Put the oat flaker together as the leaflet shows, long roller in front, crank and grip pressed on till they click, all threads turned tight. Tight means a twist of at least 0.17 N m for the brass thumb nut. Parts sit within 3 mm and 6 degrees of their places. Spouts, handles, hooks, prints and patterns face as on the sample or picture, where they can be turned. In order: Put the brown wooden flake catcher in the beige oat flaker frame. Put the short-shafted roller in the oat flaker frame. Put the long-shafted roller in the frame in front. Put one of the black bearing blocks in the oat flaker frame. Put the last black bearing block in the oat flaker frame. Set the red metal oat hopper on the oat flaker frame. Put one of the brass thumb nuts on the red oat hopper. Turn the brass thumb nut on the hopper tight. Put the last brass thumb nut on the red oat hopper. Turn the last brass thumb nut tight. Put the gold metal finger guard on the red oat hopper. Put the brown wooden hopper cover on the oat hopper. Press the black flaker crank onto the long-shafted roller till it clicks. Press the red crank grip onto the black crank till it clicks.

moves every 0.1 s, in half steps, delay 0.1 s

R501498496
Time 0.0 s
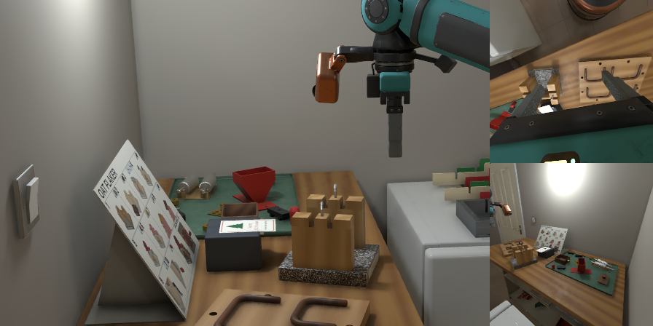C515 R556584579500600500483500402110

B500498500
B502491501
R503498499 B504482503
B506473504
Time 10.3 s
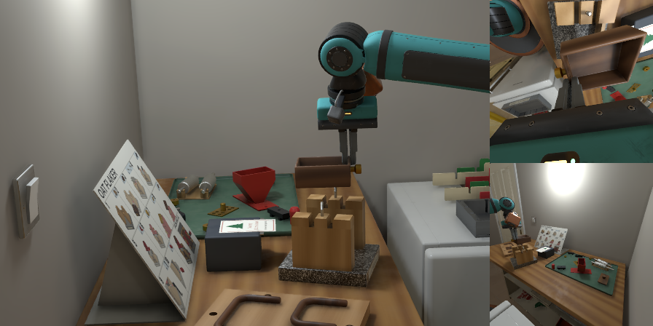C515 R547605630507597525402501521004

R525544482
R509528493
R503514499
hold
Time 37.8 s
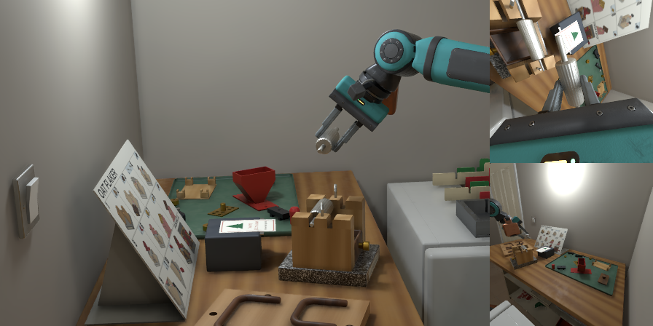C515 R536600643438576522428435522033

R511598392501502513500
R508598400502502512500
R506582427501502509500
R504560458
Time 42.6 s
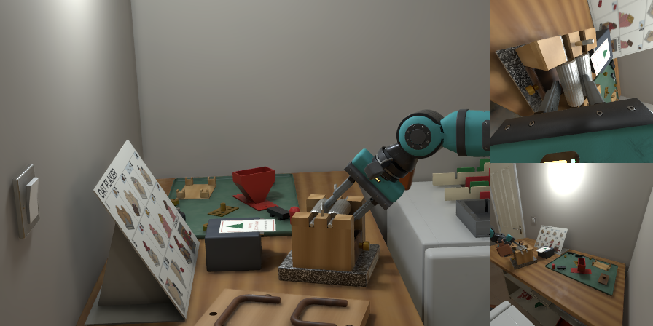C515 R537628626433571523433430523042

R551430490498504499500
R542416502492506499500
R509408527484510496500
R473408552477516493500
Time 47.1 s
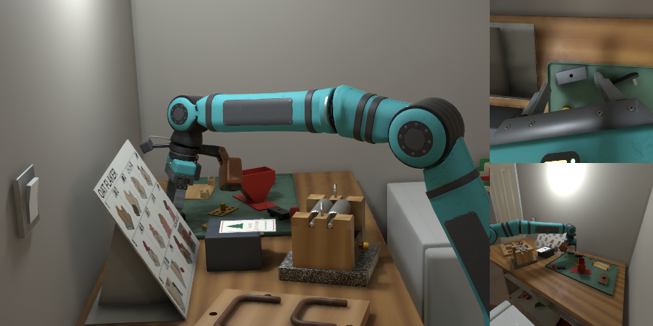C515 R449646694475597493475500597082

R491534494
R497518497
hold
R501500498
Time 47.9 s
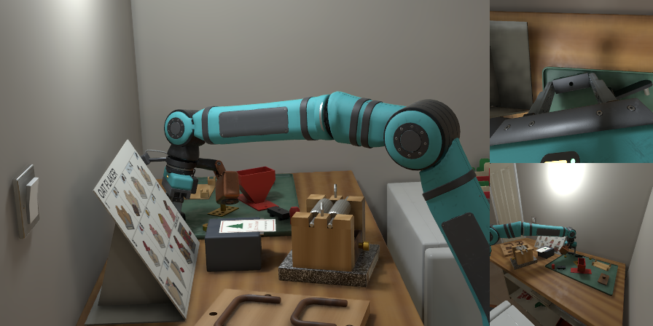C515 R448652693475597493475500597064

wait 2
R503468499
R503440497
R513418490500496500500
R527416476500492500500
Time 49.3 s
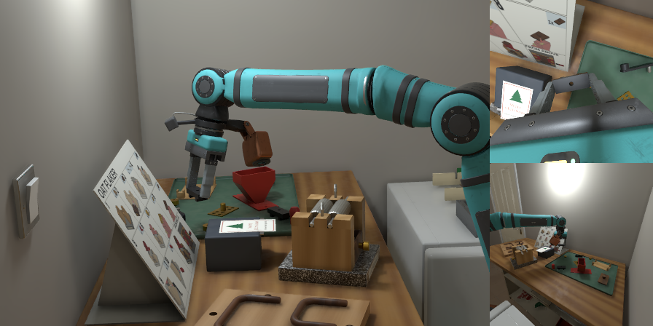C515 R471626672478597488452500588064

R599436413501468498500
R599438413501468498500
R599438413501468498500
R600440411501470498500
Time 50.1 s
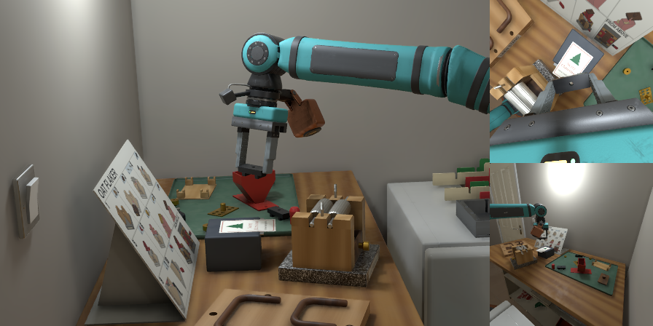C515 R502607644484597482425500566064

R611466411498468499500
R611472411498468499500
R608482407497468501500
R597496403497466501500
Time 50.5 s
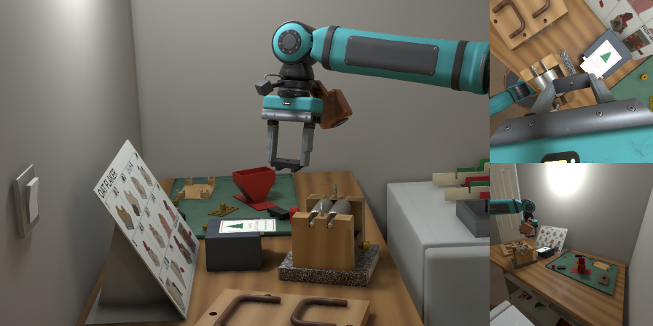C515 R519602630488597479415501552064

R567528402497466501500
R535558408497468501500
R511566435497476501500
R501556464
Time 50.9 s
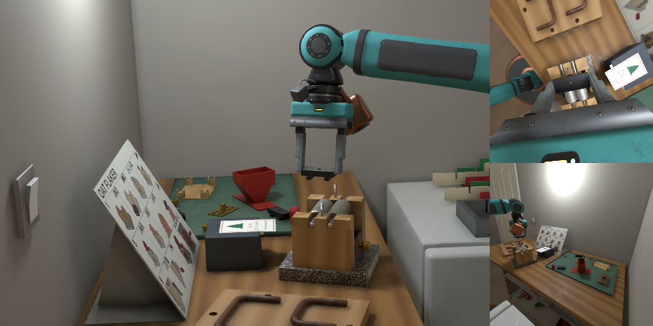C515 R529607615491597476407500536064

R501532486
hold
R503504499
hold
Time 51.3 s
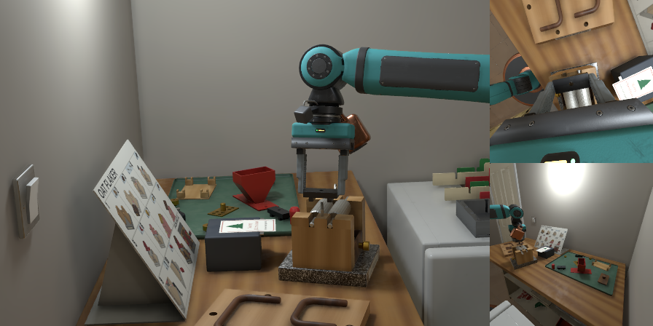C515 R528613612492596475405500532064

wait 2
R502500501
R502502501500502500500
R502506501
R502508501
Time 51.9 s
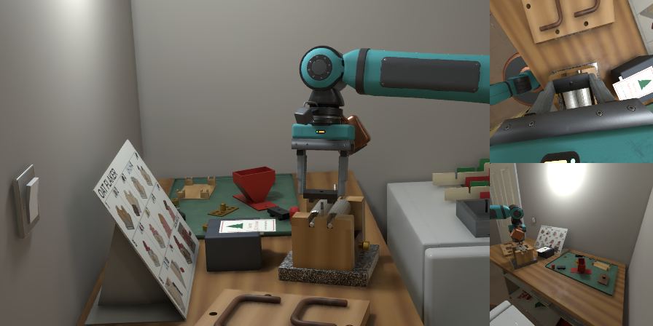C515 R528614612492596475405500533064

R502510501
R503512499
R503514499
R503514499
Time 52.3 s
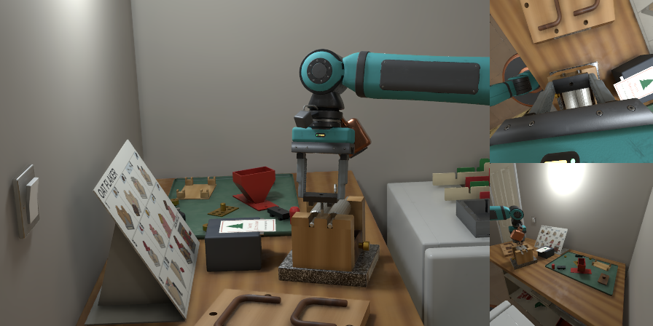C515 R528616612492596475406500533064

R502514501
R502514501
R502514501
R503514499
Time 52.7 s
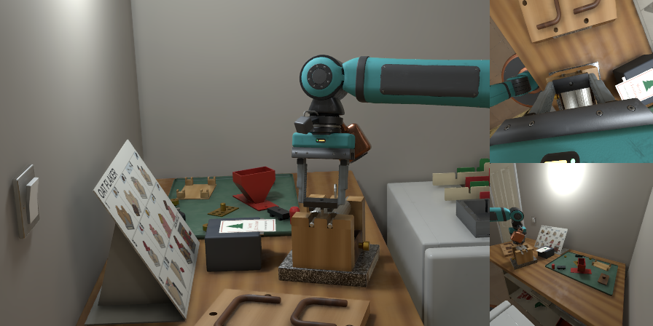C515 R528618612492596475406500533064

R503512499
R503514499
R503514499
R503514499
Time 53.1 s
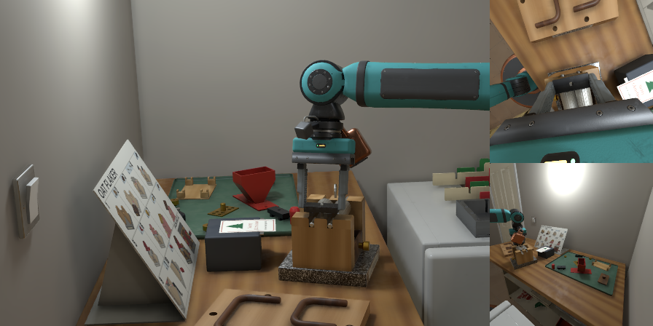C515 R529621612492596475406500533064

R503512499
R502508501
hold
hold
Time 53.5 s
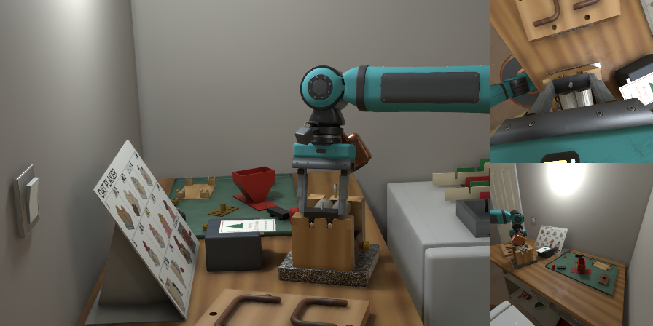C515 R529623612492596475406500533064

R503502499501500498512
hold
hold
R503500499500500500500
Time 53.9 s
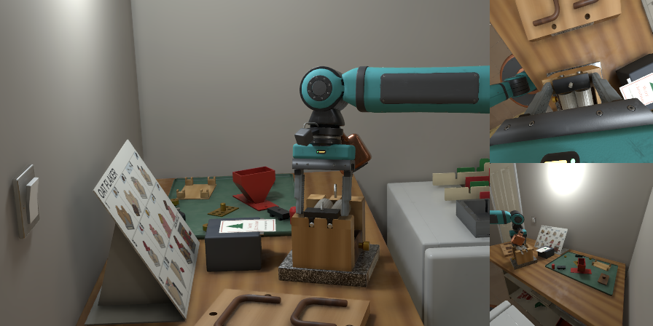C515 R529623612492597475406501533076

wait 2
R502468501
R501438503
R497422518504496501500
R495432539507490503500
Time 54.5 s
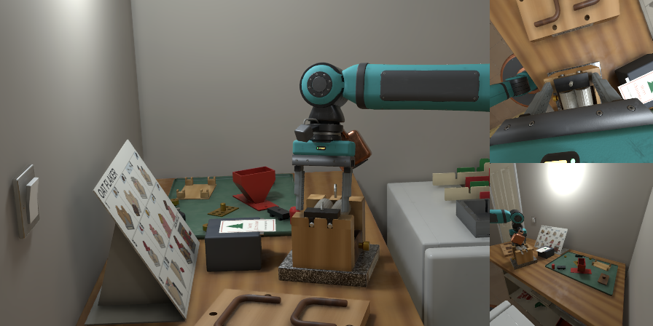C515 R528618613492597475406501533076

R489464577513480505500
R485496608517472507500
R481520633520468508500
R480532643522466509500
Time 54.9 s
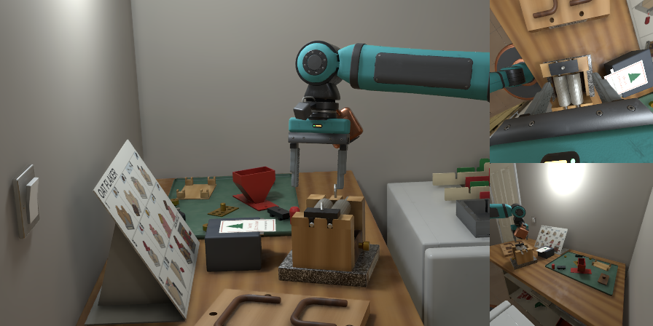C515 R526612625492598481403496522076

R481534645525464508500
R478536646526464506473
R478534646526464506500
R478536646526464506500
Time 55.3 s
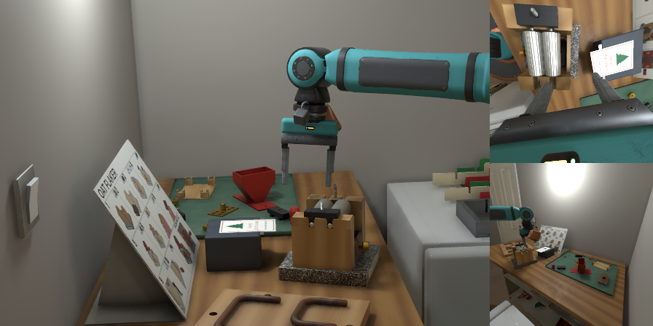C515 R523618648491599492400491502057

R480538647526462504500
R479542644527462502500
R480546643525464501500
R479552640525464501500
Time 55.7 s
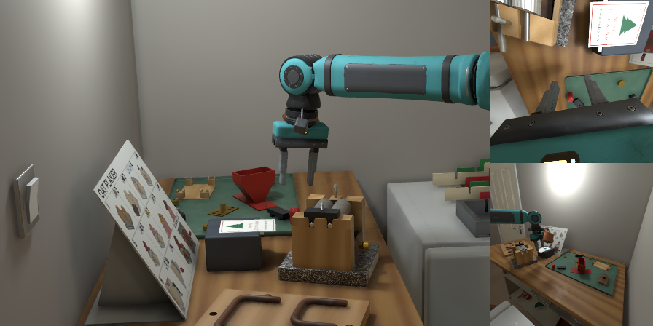C515 R519624671489599503402490480049

R480560636526464500500
R481566633528464500500
R480570630527464498500
R481568622527466498500
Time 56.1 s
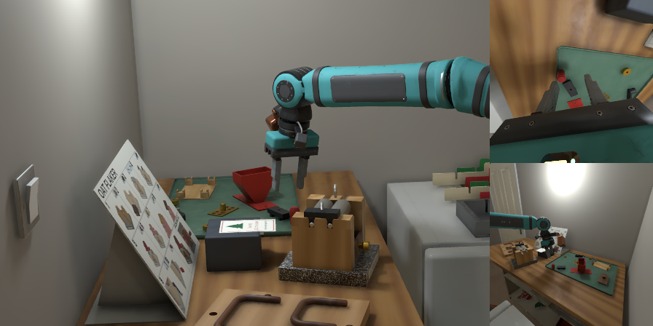C515 R516634693488598514408494460049

R486550589520474499500
hold
R500508517
hold
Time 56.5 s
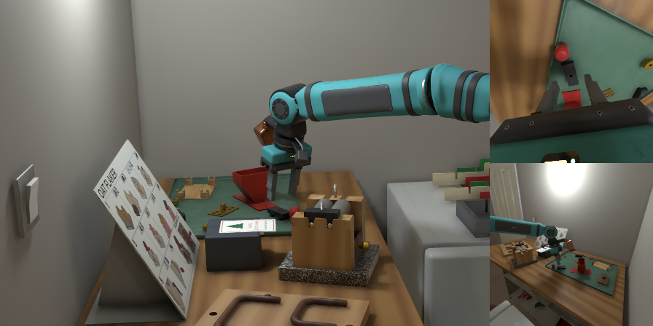C515 R514642707486597521415499448049

hold
hold
hold
R499512502
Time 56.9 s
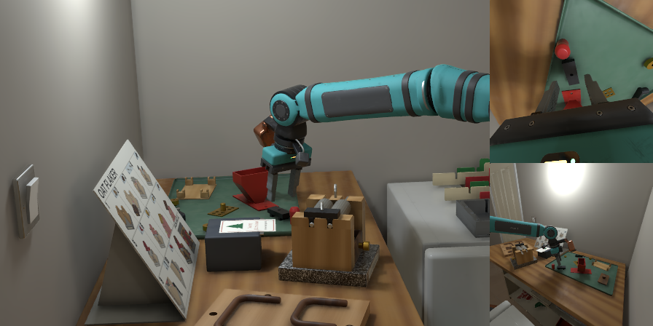C515 R514642707486597522415500448049

R496528505501502498500
R494544509
R494550509
R495540507
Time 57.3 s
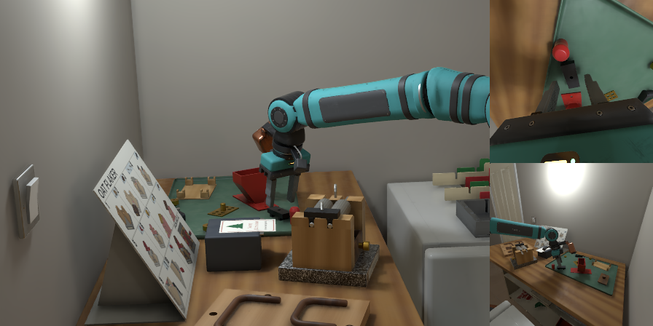C515 R513648709487597522414500448049

R499526504
R499512502
hold
hold
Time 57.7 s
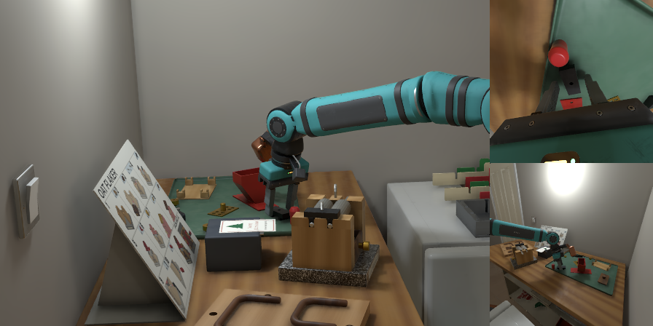C515 R513652709487597522414500448049

R501498498502500501466
hold
hold
hold
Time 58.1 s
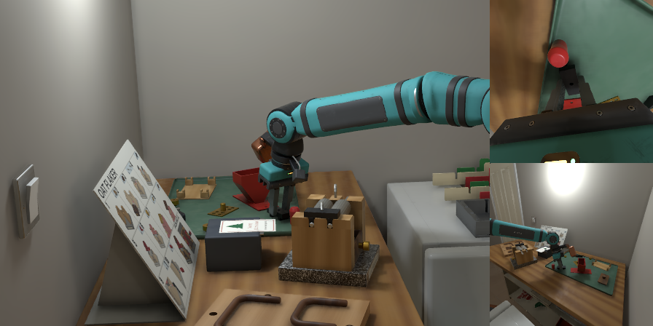C515 R512652709487597523414501448025

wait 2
R503468499
R503440497
R506416490500498500500
R513408477500494500500
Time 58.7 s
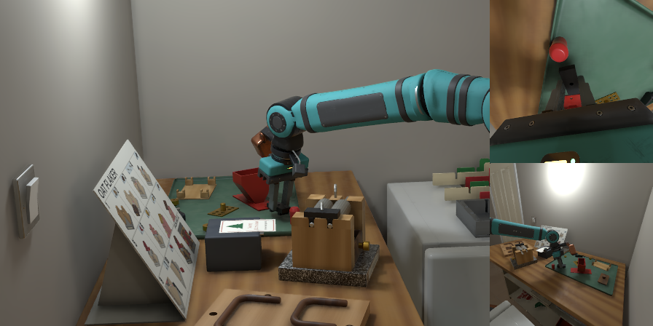C515 R513645709487597523414501448025

R524406456498486499500
R537402435498478499500
R545402419498474499500
R548400412500472500500
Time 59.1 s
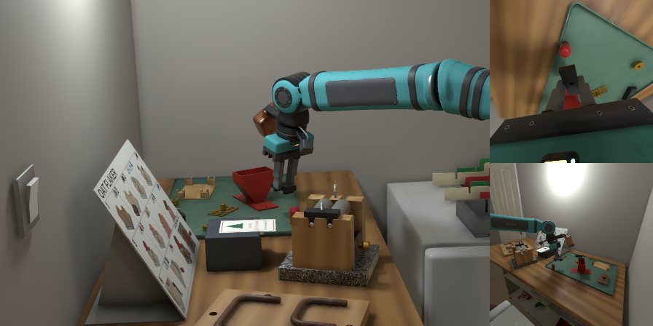C515 R517631701485597521420501440025

R549402410500470500500
R550402408498470499500
R552404409498470499500
R552404409498470499500
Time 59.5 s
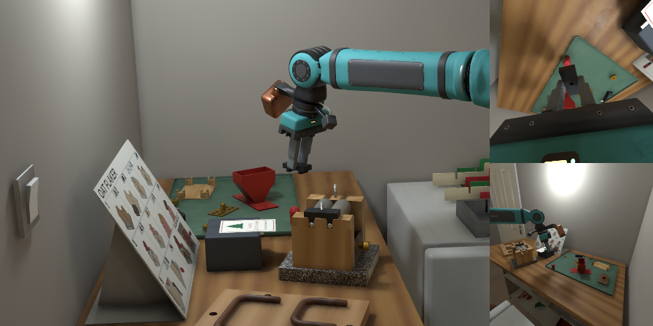C515 R525615686482597518431501428025

R550406406498470499500
R547412398498470499500
R539430386498470499500
R532454377500470500500
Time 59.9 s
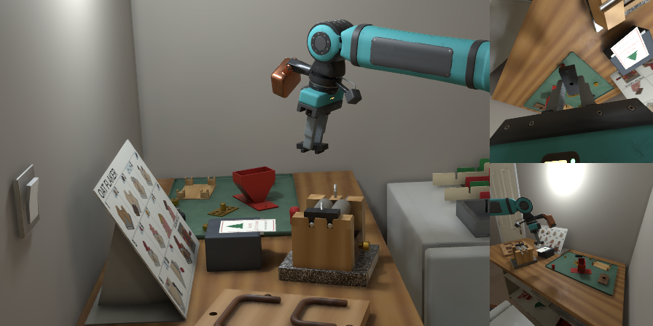C515 R532602671480597514444501417025

R529490374499470502500
R529524374499470502500
R530552381499470502500
R529568391499470502500
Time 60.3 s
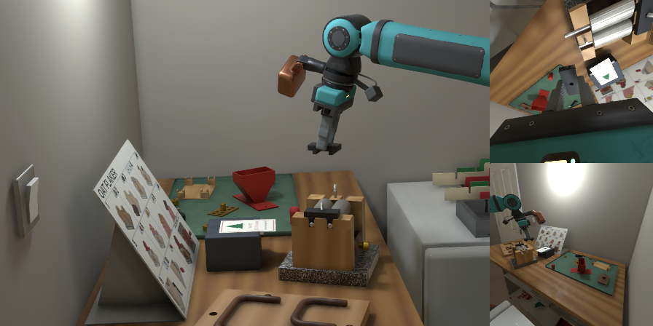C515 R536603651478597511458501409025

R522564423499478502500
R513552456
R507532483
hold
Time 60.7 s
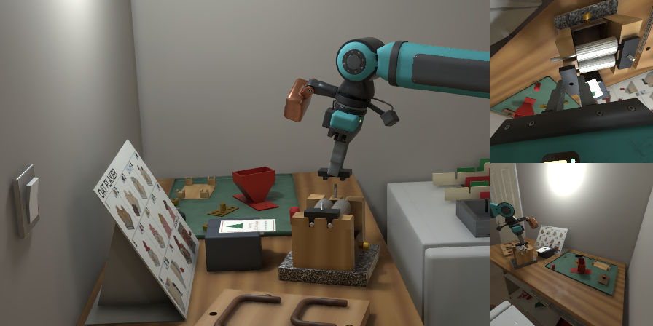C515 R538612641476597509467500406025

hold
hold
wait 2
R502500501
R501502503499500502500
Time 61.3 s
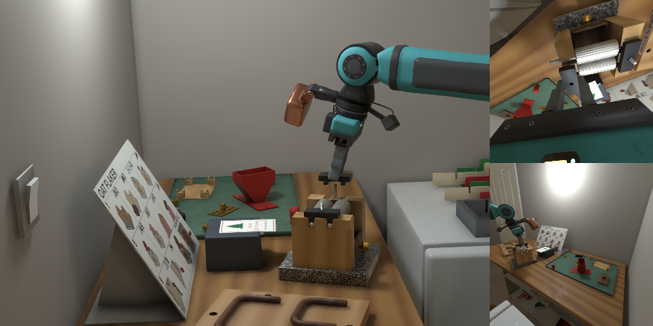C515 R538613641476597509467500406025

R501506503
R502508501
R502512501
R503512499
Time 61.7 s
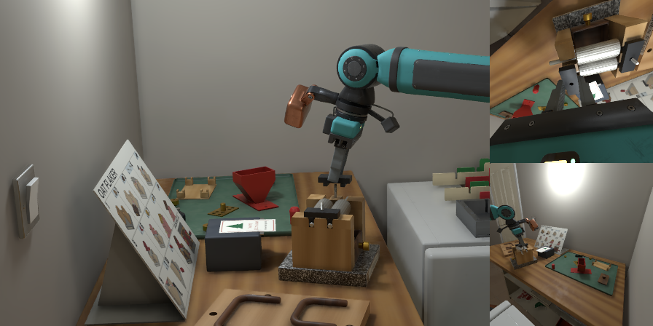C515 R538614642475597508467500406025

R503514499
R503514499
R503514499
R502514501
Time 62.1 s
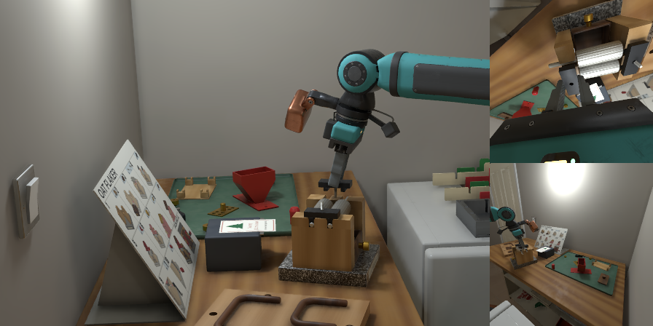C515 R538617642475597508467500406025

R502512501
R503512499
R503514499
R503514499
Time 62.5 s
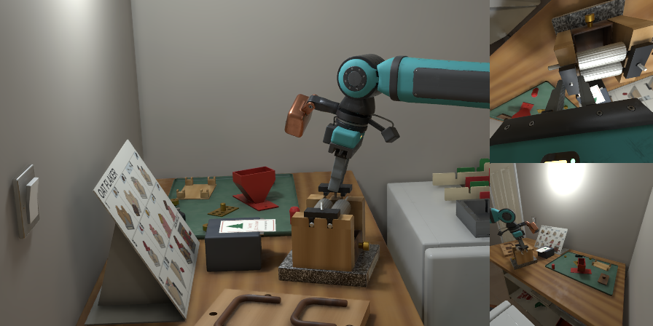C515 R538619642475597508467500406025

R501514498
R500514500
R502512501
R502508501
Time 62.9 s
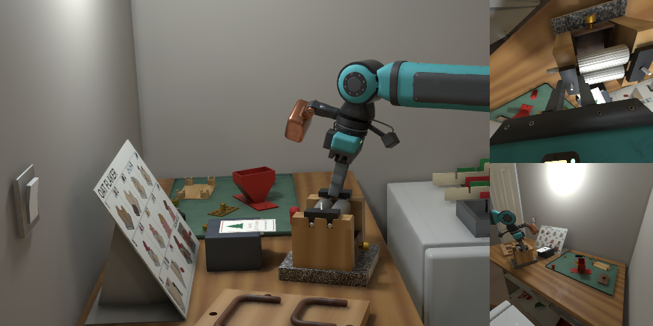C515 R538622642475597508467500406025

R503504499
hold
hold
R502498501
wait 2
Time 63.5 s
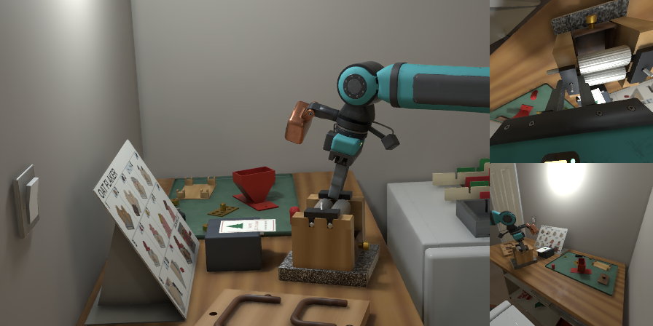C515 R538622642475597508467500406025

hold
R503498499500500500513
hold
hold
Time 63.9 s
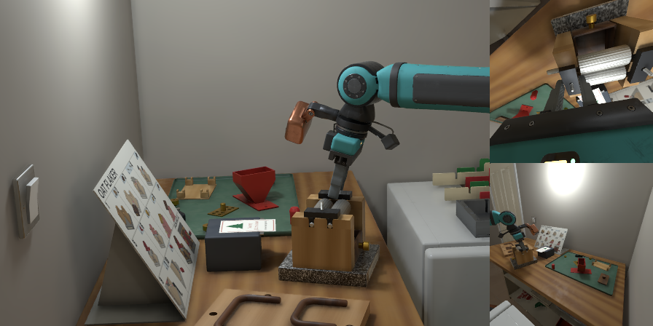C515 R538622642475597508467500406038

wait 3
R503468499
R501440503
R495424517500496500500
R487430538501492498500
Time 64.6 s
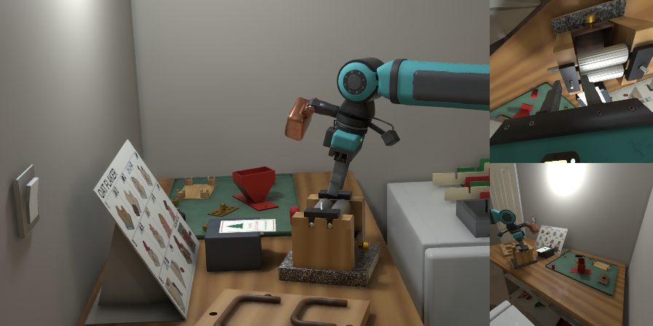C515 R538617642475597508467500405038

R471460572502484494500
R459490602504478491500
R453514623503474488500
R449522633503472488500
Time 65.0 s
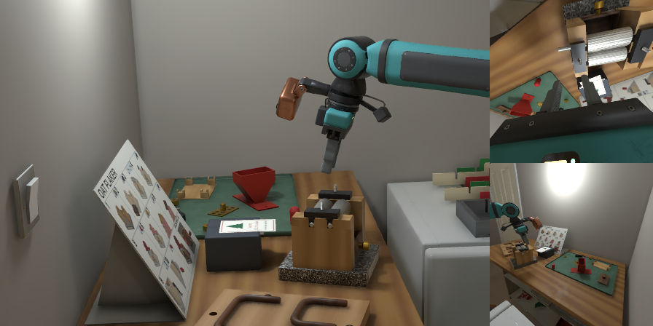C515 R533611653478597507476502403038

R450524635503472488500
R450522635504472491535
R450520635504472491500
R448516634502472490500
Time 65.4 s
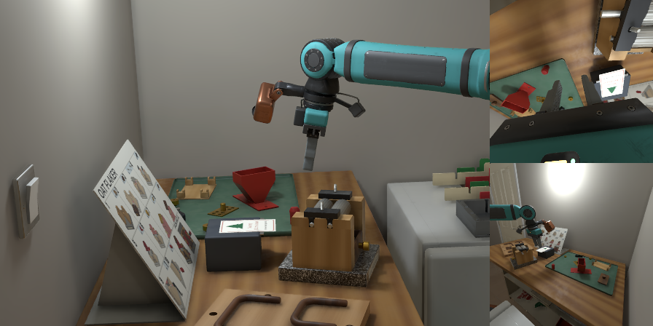C515 R525615675483598505491504400055

R448514636502472490500
R448514636502472490500
R448516634502470490500
R448518634502470490500
